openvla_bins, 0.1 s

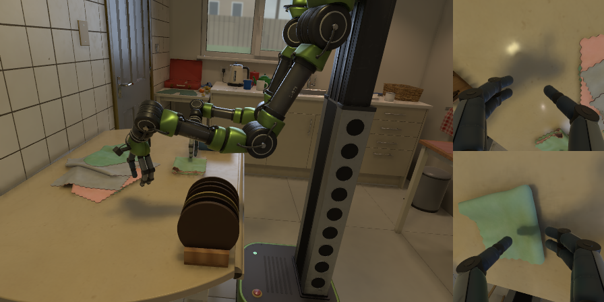R -168 15 1365, -8 99 10, 3 -10 99, 53, tips 0 -35 145, 12 34 146, -12 34 146. L -290 88 934, -7 93 36, -72 -30 62, 50, tips 0 34 145, 12 -33 147, -12 -33 147. Base. Camera 1342, 6 -93 -36

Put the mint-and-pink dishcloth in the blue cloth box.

129 122 125 135 128 128 106 128 128 128 128 128 128 128 128 128 128 128 128 128 128 128 101 128 128 128 128 128 128 128 128 128 128 128 128
